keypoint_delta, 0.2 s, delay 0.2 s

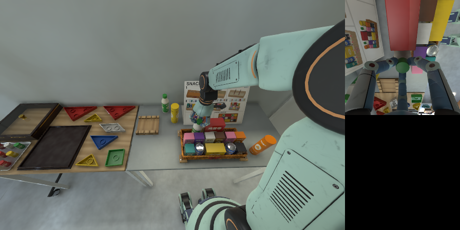R 145 504 361, 0 100 0, -48 0 -88, 24, tips 0 -20 146, 18 10 146, -17 10 146. Base. Camera 1490, 0 78 63, 100 0 0

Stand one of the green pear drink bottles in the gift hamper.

R501518499492501488507501514t500515493i481488489m517490490 B500500500
